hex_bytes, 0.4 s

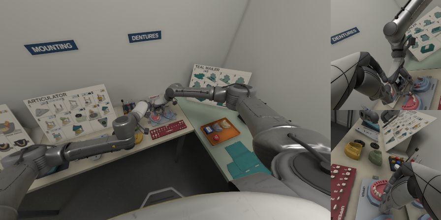R -46 632 516, -2 99 -13, -100 -2 3, 0, tips 18 41 122, 19 61 124, 7 47 77, -10 44 68. L -92 503 431, 16 85 49, -27 52 -81, 0, tips 18 -39 122, 19 -63 124, 7 -47 80, -11 -43 71. Base. Head -12 48. Camera 1526, 0 75 66, 100 0 0

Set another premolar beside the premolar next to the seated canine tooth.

7F080586F800800800FFF8008008008008008008018027F18008007F4800800800800800800FFF800800800800800800800800800800800800800800800800800
